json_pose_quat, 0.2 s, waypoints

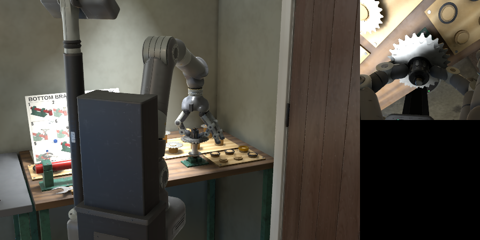R 575 25 113, 0 0 -100, 4 -100 0, 35, tips 0 -32 158, 30 106 171, 0 27 160, -30 105 171. Base. Camera -1137 -600 683, 89 36 -26, 37 -93 -1
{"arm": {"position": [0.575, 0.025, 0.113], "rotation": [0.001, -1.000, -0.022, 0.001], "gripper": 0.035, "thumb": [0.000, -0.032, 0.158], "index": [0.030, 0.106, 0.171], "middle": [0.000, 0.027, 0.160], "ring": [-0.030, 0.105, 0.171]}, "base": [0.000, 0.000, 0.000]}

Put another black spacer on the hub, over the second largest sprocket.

{"arm": {"gripper": 0.038, "thumb": [0.000, -0.034, 0.158], "middle": [0.000, 0.029, 0.160]}}
